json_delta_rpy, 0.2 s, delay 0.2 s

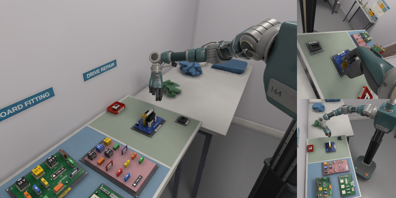R 268 -551 131, 1 -1 -100, 25 97 -1, 18, tips 15 29 124, 24 62 126, 6 61 125, -10 41 57, -22 41 52. Base. Camera 542 304 681, -21 -82 -53, -97 24 1

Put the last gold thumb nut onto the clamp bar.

{"arm": {"position": {"x": 10.2, "y": 9.2, "z": -9.1}, "rotation": {"roll": -0.2, "pitch": 0.0, "yaw": 5.9}, "grip": 0.03, "ring": {"ring_x": 0.4, "ring_y": 1.7, "ring_z": -0.8}, "little": {"little_x": -0.5, "little_y": 1.4, "little_z": -1.5}}}
